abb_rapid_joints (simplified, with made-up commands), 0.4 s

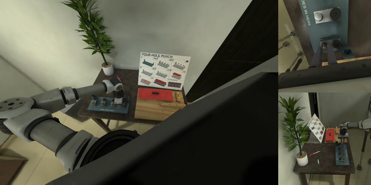R joints -46 97 110 125 96 69 42, 616 -87 75, 0 0 -100, 86 -50 0, 15. Torso joints 664. Camera 235 -35 697, 53 -28 -80, -47 -88 0
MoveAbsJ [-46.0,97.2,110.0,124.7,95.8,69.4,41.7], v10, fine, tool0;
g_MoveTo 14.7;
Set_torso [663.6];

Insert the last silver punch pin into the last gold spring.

MoveAbsJ [-45.9,97.0,110.2,124.6,96.0,69.3,41.7], v10, fine, tool0;
g_MoveTo 29.7;
